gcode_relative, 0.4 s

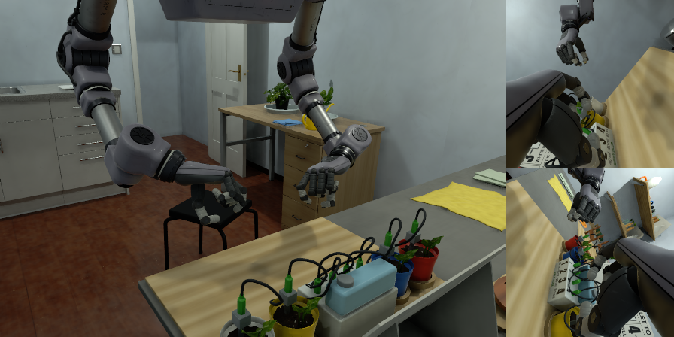R 153 -105 208, 50 18 -85, 18 94 30, 19, tips 15 23 108, 23 70 110, 5 43 74, -11 40 66, -27 38 59. L 145 147 165, 37 -40 -84, 3 91 -42, 19, tips 16 -22 108, 23 -70 109, 5 -44 74, -11 -40 66, -27 -37 59. Base. Camera 722 -456 541, -77 55 -32, 58 82 1

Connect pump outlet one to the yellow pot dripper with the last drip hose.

M2
